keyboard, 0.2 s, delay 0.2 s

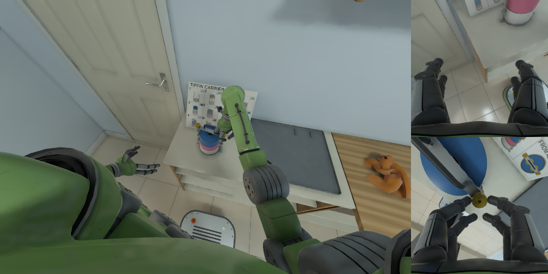R 102 584 403, 0 100 0, 89 0 46, 27, tips 18 -21 147, 18 22 147, -18 13 145, -18 -12 144. L -302 639 299, 39 68 62, 77 13 -62, 126, tips 18 74 147, 18 -74 147, -18 -74 147, -18 74 147. Base. Camera 773, 0 83 56, 100 0 0

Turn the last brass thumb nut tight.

R> d3 r1 w7 q25 z5 middle 0 6 2 ring 0 -7 2
